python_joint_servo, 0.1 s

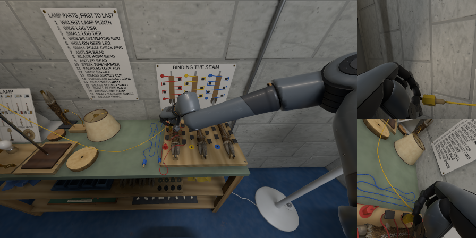R joints 109 50 -112 113 55 -30 48, 582 41 873, 26 -11 -96, 51 86 5, 0, tips 17 38 107, 24 51 109, 6 44 69, -13 41 62. L joints 68 98 5 77 59 -63 -36, 429 655 1509, 62 74 -26, -68 34 -64, 0, tips 17 -39 108, 24 -50 109, 6 -44 69, -13 -41 61. Torso joints 522. Base. Head 0 40. Camera 136 0 1286, 77 0 -64, 0 -100 0
right.servo_j([1.896, 0.869, -1.951, 1.972, 0.961, -0.515, 0.843])
right.gripper.move(0.000)
right.move_thumb(0.017, 0.038, 0.107)
right.move_index(0.024, 0.051, 0.109)
right.move_middle(0.006, 0.044, 0.069)
right.move_ring(-0.013, 0.041, 0.062)
left.servo_j([1.186, 1.704, 0.081, 1.346, 1.026, -1.108, -0.627])
left.gripper.move(0.000)
left.move_thumb(0.017, -0.039, 0.108)
left.move_index(0.024, -0.050, 0.109)
left.move_middle(0.006, -0.044, 0.069)
left.move_ring(-0.013, -0.041, 0.061)
torso.move(0.522)
base.move(0.000, 0.000, 0.000)
head.move(-0.002, 0.697)

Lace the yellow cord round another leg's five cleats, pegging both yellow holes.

right.servo_j([1.879, 0.911, -1.978, 1.920, 0.898, -0.517, 0.852])
right.move_thumb(0.017, 0.041, 0.106)
right.move_index(0.024, 0.048, 0.108)
right.move_ring(-0.013, 0.041, 0.061)
left.servo_j([1.237, 1.751, 0.057, 1.298, 1.013, -1.078, -0.656])
left.move_thumb(0.018, -0.043, 0.106)
left.move_index(0.024, -0.046, 0.107)
left.move_ring(-0.013, -0.041, 0.062)
